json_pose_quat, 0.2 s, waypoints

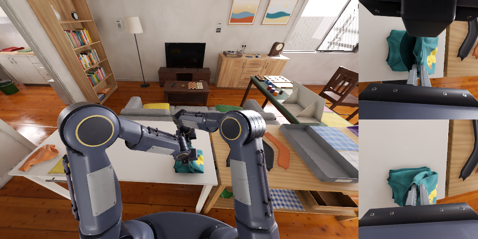R 510 -33 989, 0 -23 -97, 0 -97 23, 7. L 411 -32 989, 31 -23 -92, -4 -97 23, 7. Base. Camera 57 4 1596, 75 4 -66, 5 -100 0
{"right": {"position": [0.510, -0.033, 0.989], "rotation": [0.118, 0.993, -0.001, 0.000], "gripper": 0.007}, "left": {"position": [0.411, -0.032, 0.989], "rotation": [0.119, 0.981, -0.001, 0.156], "gripper": 0.007}, "base": [0.000, 0.000, 0.000]}

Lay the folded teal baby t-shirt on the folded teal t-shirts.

{"right": {"position": [0.509, -0.019, 0.976], "rotation": [0.148, 0.989, -0.001, 0.002]}, "left": {"position": [0.410, -0.019, 0.976], "rotation": [0.146, 0.977, -0.001, 0.156]}}
